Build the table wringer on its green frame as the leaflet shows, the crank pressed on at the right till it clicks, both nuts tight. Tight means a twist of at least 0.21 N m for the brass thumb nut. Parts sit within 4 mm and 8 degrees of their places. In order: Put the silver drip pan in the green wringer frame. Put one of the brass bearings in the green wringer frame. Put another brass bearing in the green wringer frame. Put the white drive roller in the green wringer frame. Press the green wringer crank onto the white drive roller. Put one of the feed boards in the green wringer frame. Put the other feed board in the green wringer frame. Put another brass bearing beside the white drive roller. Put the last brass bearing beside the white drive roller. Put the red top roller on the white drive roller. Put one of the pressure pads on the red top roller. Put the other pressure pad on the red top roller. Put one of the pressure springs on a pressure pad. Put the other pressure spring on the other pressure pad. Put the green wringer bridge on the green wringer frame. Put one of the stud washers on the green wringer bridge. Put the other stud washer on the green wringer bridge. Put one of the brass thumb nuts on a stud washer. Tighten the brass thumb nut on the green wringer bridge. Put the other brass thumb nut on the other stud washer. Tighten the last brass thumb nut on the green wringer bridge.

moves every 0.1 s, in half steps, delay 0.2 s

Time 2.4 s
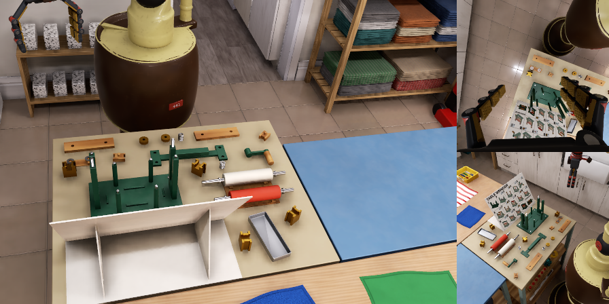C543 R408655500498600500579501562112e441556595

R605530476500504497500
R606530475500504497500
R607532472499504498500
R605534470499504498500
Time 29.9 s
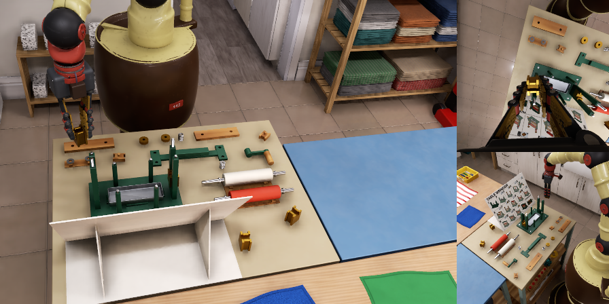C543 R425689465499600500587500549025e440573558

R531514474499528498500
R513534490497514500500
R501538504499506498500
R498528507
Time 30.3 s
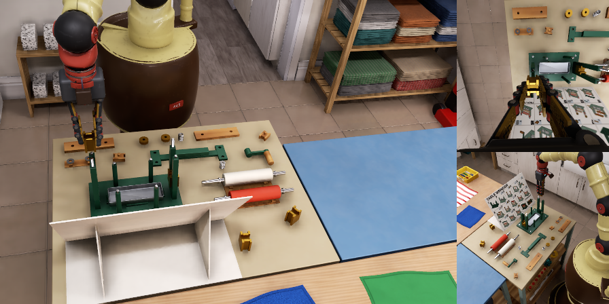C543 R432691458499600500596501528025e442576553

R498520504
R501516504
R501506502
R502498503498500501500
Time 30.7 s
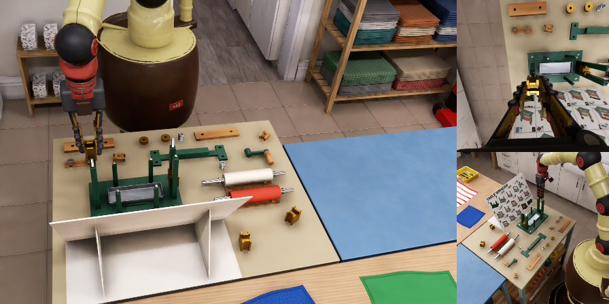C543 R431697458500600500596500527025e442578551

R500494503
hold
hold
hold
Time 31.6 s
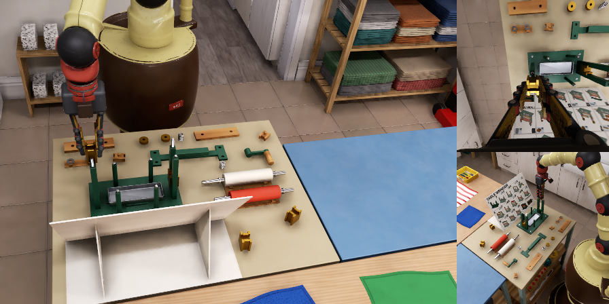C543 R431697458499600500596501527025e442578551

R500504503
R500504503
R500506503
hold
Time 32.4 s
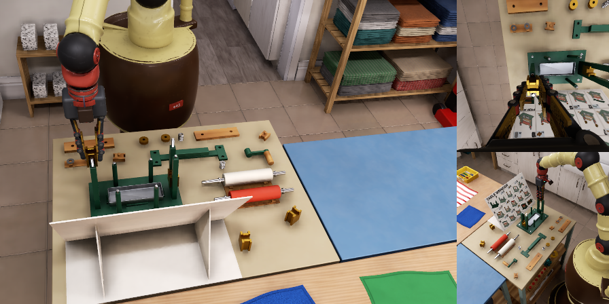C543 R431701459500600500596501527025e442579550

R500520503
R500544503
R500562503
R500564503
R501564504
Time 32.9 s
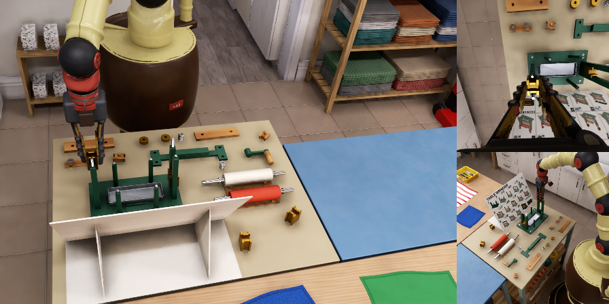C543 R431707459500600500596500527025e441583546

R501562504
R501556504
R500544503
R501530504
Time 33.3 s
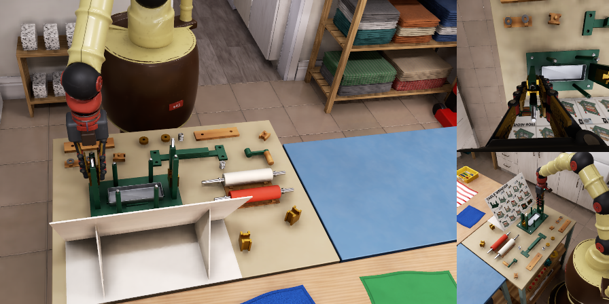C543 R431721458500600500596500527025e441589541

R501518504
R501506504
R500502503500500500515
R500498503500500500510
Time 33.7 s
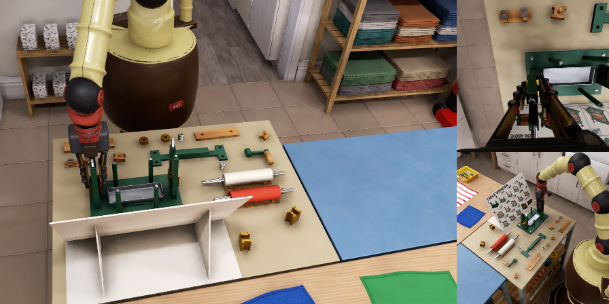C543 R432728459500600500596500527025e441591539

R500496503
hold
hold
hold
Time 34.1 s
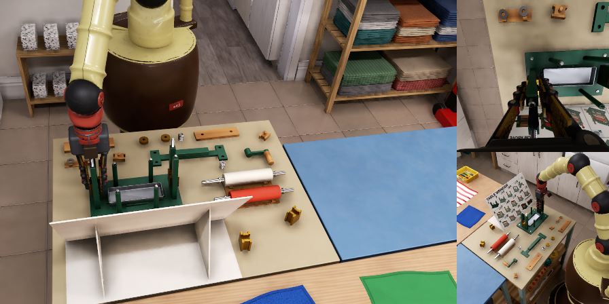C543 R431729459500600500596500527027e441592539

hold
hold
R500468503
R500438503
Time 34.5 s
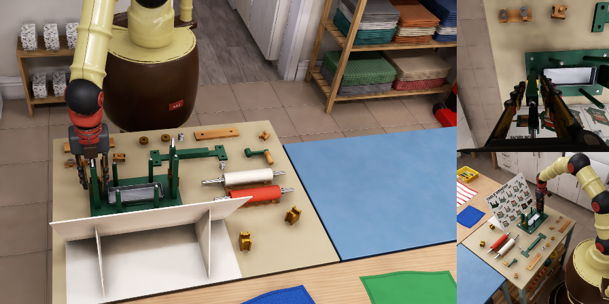C543 R431729459500600500596500527035e441592539

R501410502
R501406504500498500522
R501402502
R504402502503498500500
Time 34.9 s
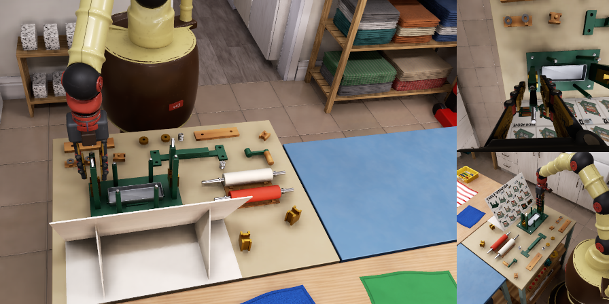C543 R431714459499600499596501527035e441584545

R522406509503490500500
R545414516500478500500
R575434526500470500500
R597456535500466500500
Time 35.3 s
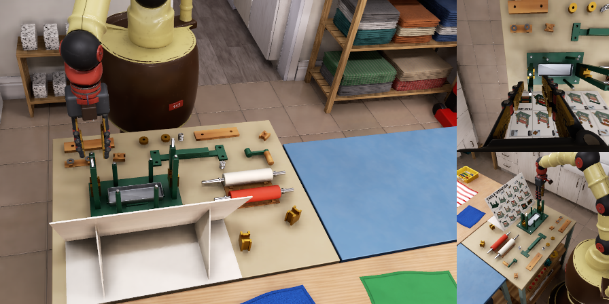C543 R436695460499600500594501535050e444576553

R608482536502464499500
R609496535502460499500
R609508535502458499500
R608514536500456500500
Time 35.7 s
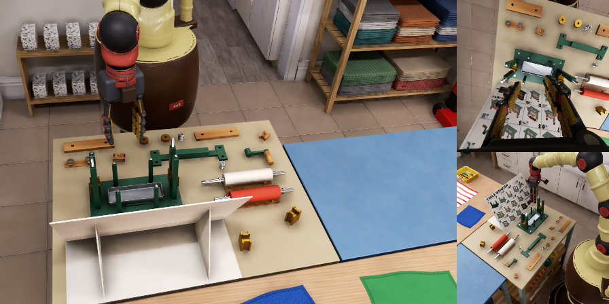C543 R457690466499600500581501558057e453572559

R606520538500456500500
R606522538500454497500
R605528536500452497500
R604532534502452499500
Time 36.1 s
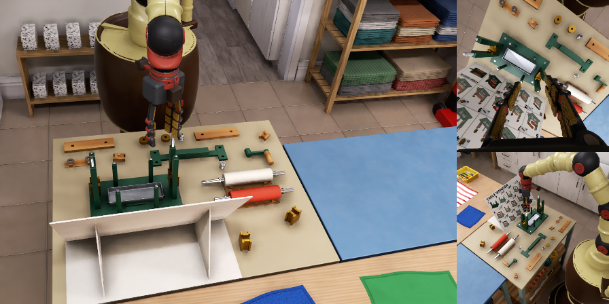C543 R480694473499600500559501581057e461572562

R604536534502454499500
R602538536500454497500
R599542535500454497500
R598546534499456498500
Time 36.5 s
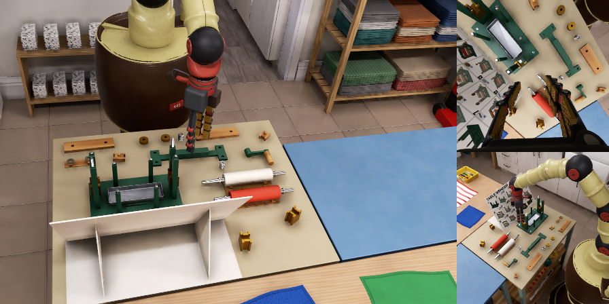C543 R502702479499600500528500596057e471574561

R595552533499458498500
R594556532500460497500
R587564529502462499500
R579568525499466498500
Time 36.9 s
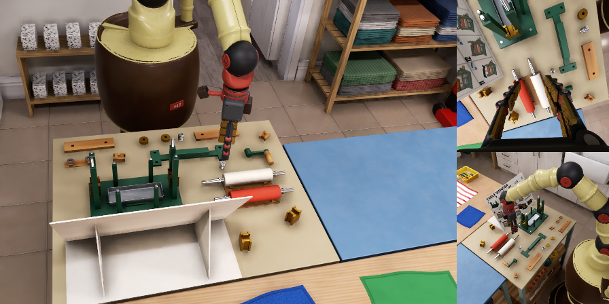C543 R522713486498600500497500600057e482580559

R561568521499472498500
R542562516500478497500
R522546509500486497500
R505530504500492497500
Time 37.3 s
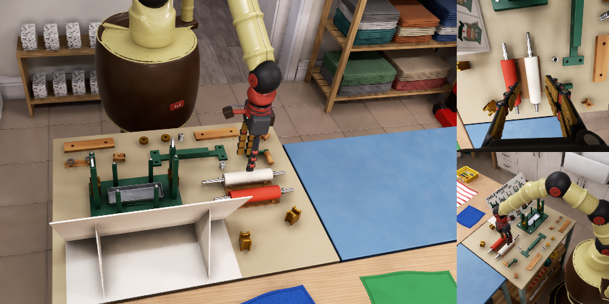C543 R536728490498600500476499597057e493589555

R500510500
R496502501499500498500
hold
hold
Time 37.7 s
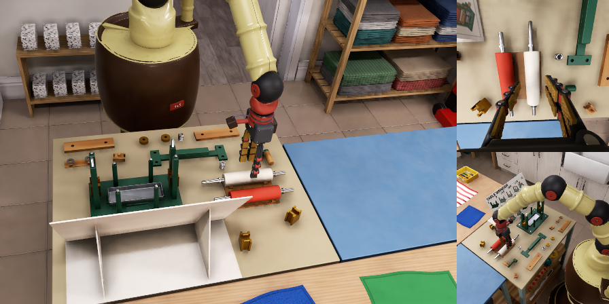C543 R537732490499600500473500596057e494591554

hold
hold
R497498500
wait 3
R496518501
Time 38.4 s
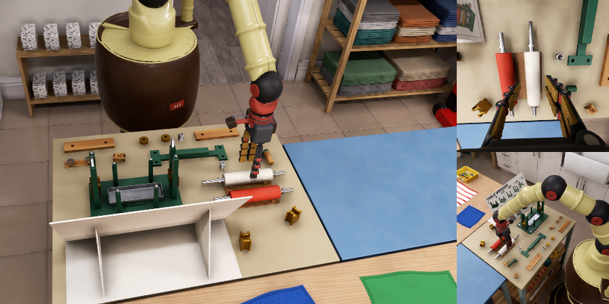C543 R537732490499600500473500596057e494591554

R496538501
R496548501
R497538500499500498473
R497528502
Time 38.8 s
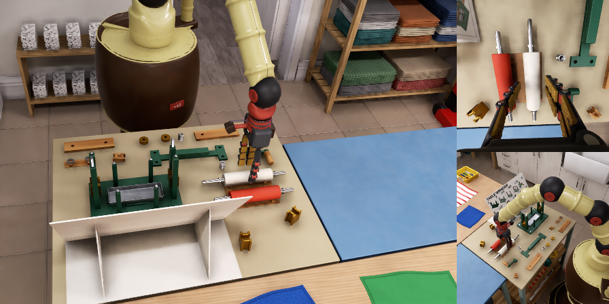C543 R537739490499600500473500596057e496595552

R497514502
R497504502
hold
R498498501
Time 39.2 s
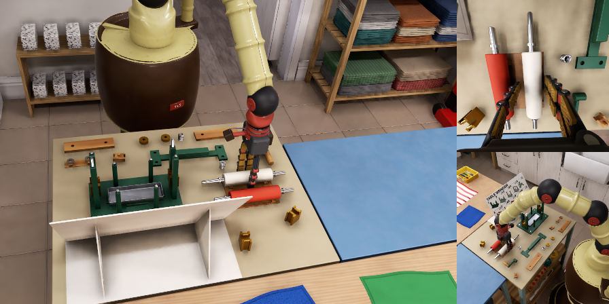C543 R537743490499600500473500596049e496597550

hold
hold
R498468504
R494438509
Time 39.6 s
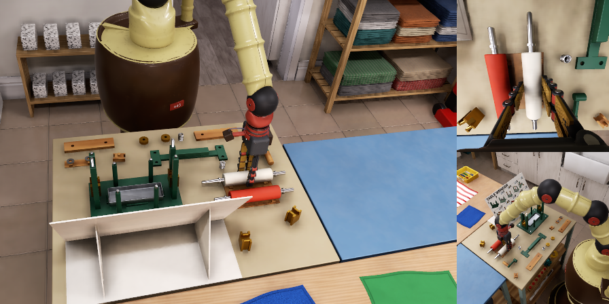C543 R537743490499600500473500596039e496597550

R485404514
R472388519
R459384516
R447390510
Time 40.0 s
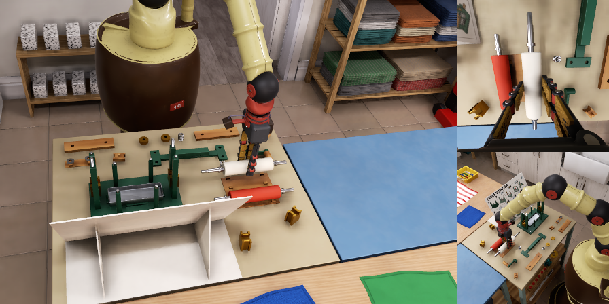C543 R534728493500600499473501596039e491586558

R434402502
R425410497
R416418491
R409426486
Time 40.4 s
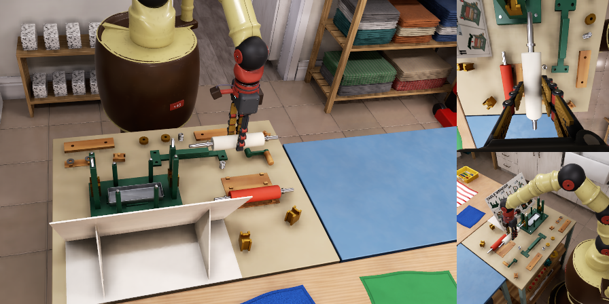C543 R521708494500600499473501596039e479574567

R403434481
R399442476
R395452471
R393460468
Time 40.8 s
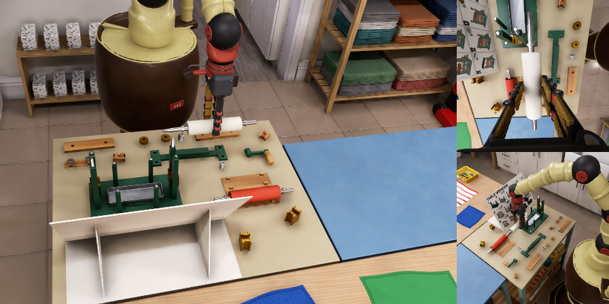C543 R502695491500600499473501596039e468568572

R393468465
R394476460
R393486455
R397494450
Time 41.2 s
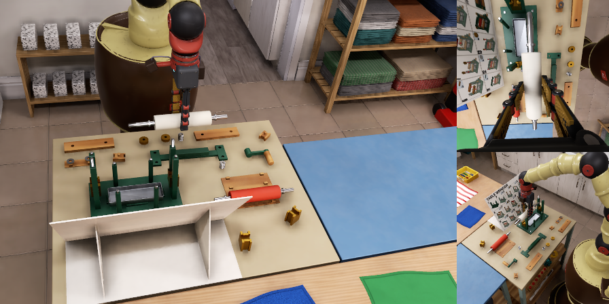C543 R480690484500600500473500596039e460566572

R404504442
R416518438500498503500
R443528441
R470536450498500501500
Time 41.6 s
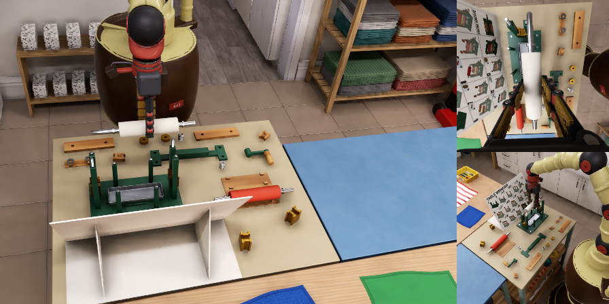C543 R460692472500600501472499596039e453570563

R491546472
R498558491
R500566503
R500568503
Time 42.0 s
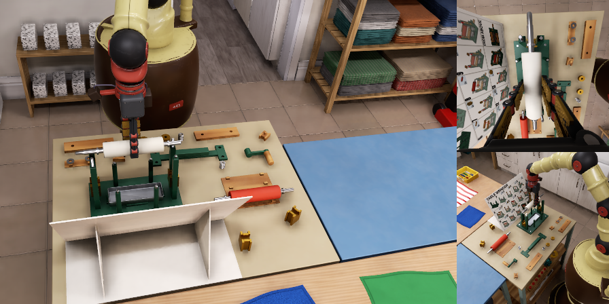C543 R456702465499600501472499596039e452577554

R500562503
R500554503
R500538503
R501528504
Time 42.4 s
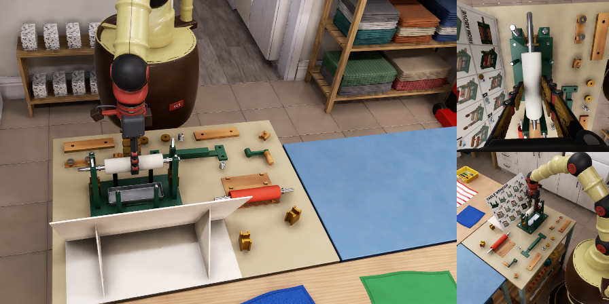C543 R456717465499600500472500596039e453583548

R501520504
R501512504
R501504502
hold
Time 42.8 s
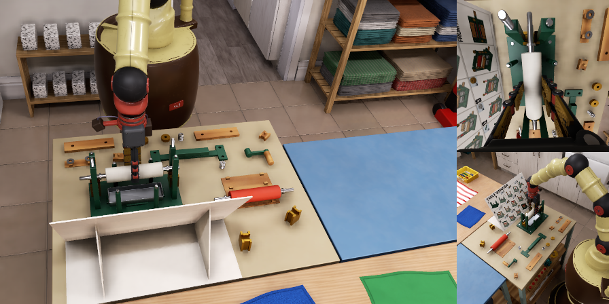C543 R456723465499600500472500596039e453585545

hold
R500492503
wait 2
R501492504
R502492506
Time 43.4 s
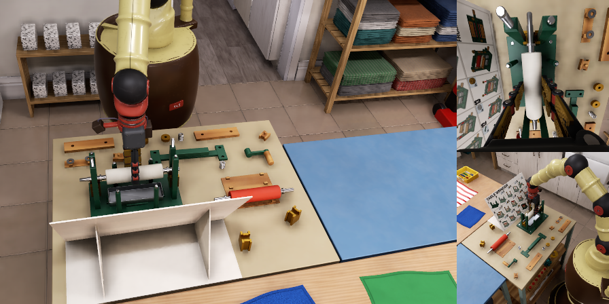C543 R456723465499600500472500596039e453586545

hold
hold
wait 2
R501498502
R501500502
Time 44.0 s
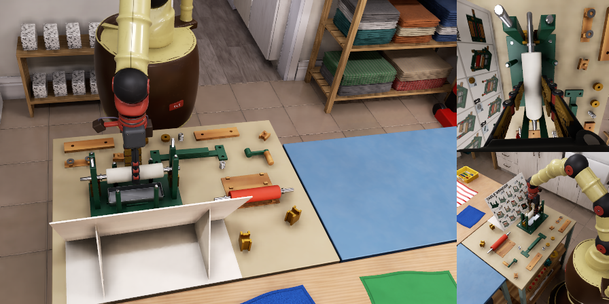C543 R457723465499600500472500596039e453585545

R501504504
R500504503
R499506506
R500506503
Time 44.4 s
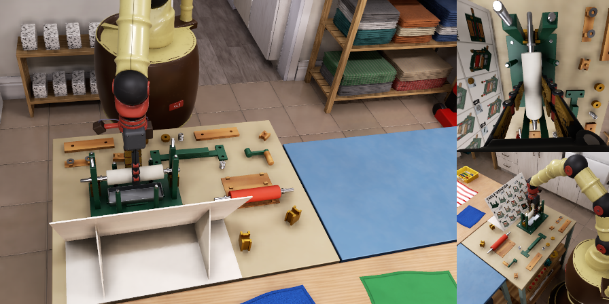C543 R457725465499600500472500596039e453586545

R501506504
R500506503
R500504503
R500502503
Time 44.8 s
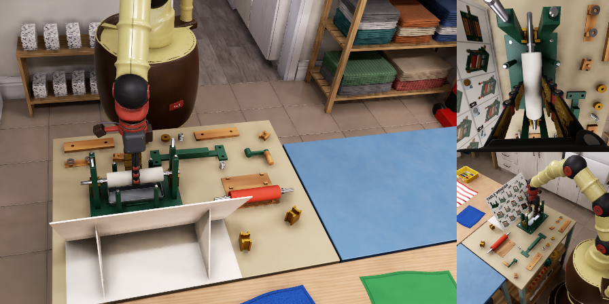C543 R457727465499600500472500596039e453588544

hold
hold
hold
R500498503500500500514
R500498503500500500510
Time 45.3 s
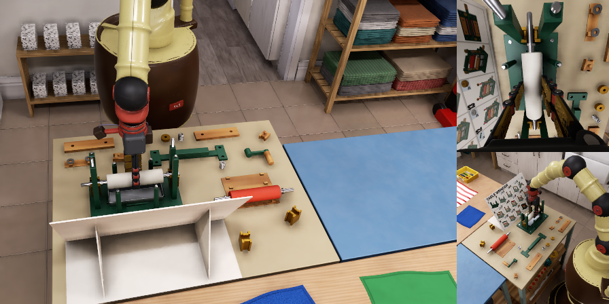C543 R457728465499600500472500596039e453588543

hold
hold
hold
hold
R501496504
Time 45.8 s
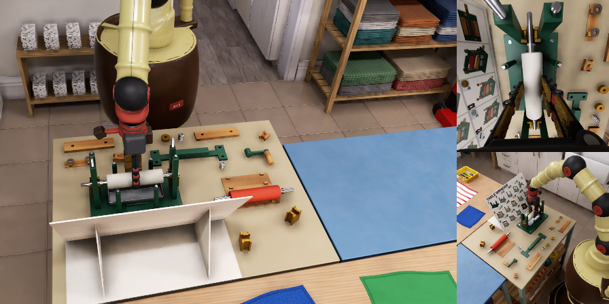C543 R457729465499600500472500596043e453588543

hold
hold
hold
R501468502
R501438504500500500479
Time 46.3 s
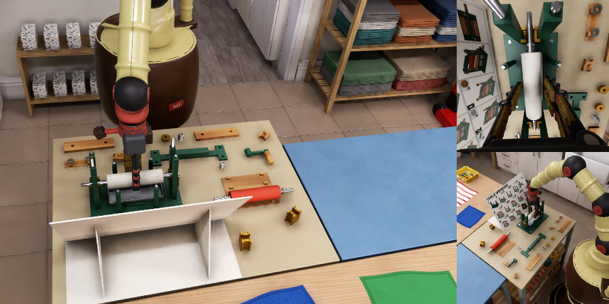C543 R457729466499600500472500596049e453588543

R500416513
R502416529
R518416547498500501500
R538424564500500503500
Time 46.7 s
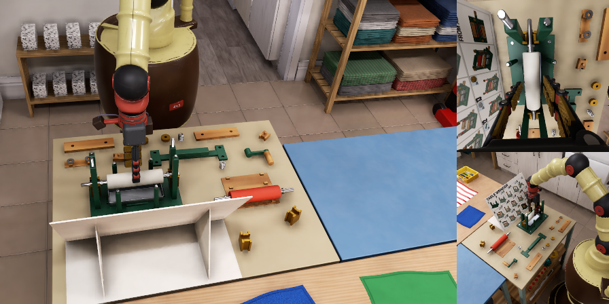C543 R457717467499600500472500596049e453580551

R559442578
R573460580502500503500
R585478579501500504500
R590490575
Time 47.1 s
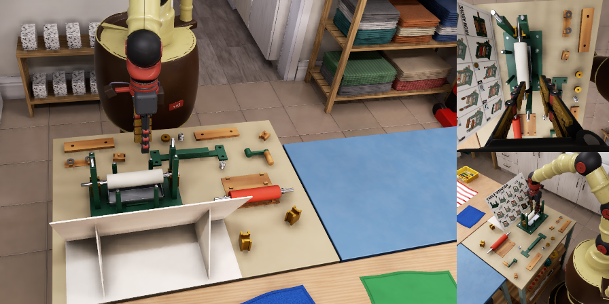C543 R466703480498600499472501596028e457570566

R591500574501500502500
R593506573501500502500
R595514569500500503500
R595518566500500503500
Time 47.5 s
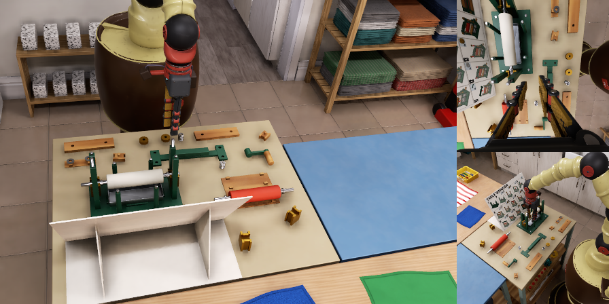C543 R484702495495600498473500596028e464567575

R595524563501500502500
R597530562501500502500
R596536558501500502500
R595538553500500503500
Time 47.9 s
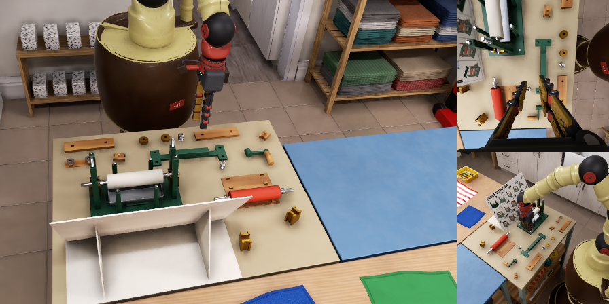C543 R504706508492600497473500596028e473568578

R594542552
R593548547500500500500
R591554541500500500500
R589562535500500500500
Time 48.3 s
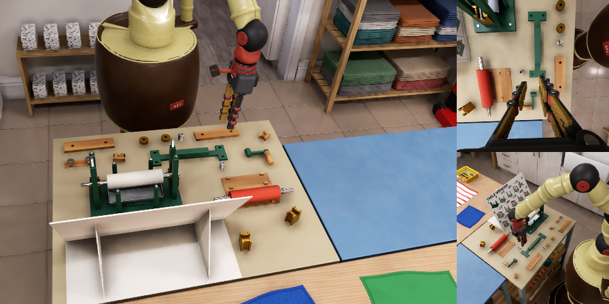C543 R525715519489599497473500596028e485573578

R583570523500500500500
R573572510500502500500
R550562497
R528548491499500498500
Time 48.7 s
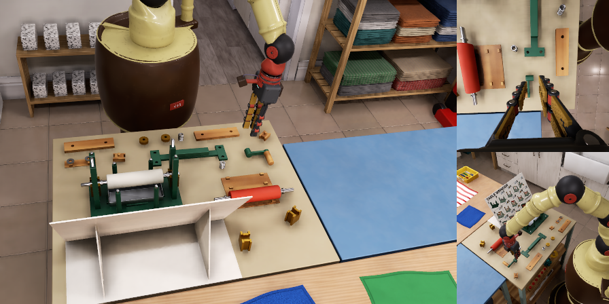C543 R543728524487599497473500596028e501584574

R511532492
R504520495
R499508498
Re514504485
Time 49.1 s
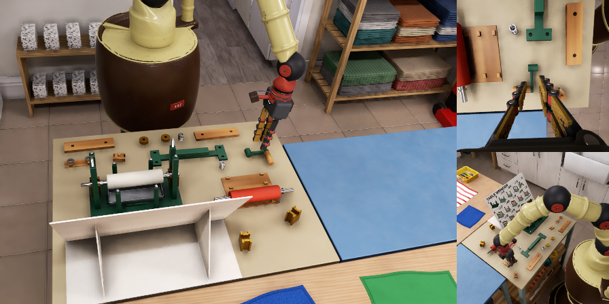C543 R549738523487599496473500596028e506590570

hold
hold
R496510498
R493522498
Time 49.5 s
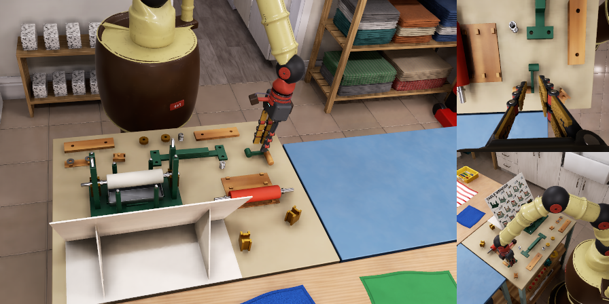C543 R549739523487599496473500596028e506590570

R492526499
R494520499500500500472
R496514501
R496512501
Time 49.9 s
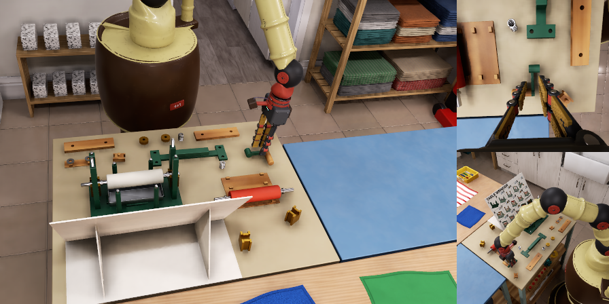C543 R549743522487599496473500596028e508593568

hold
hold
hold
hold
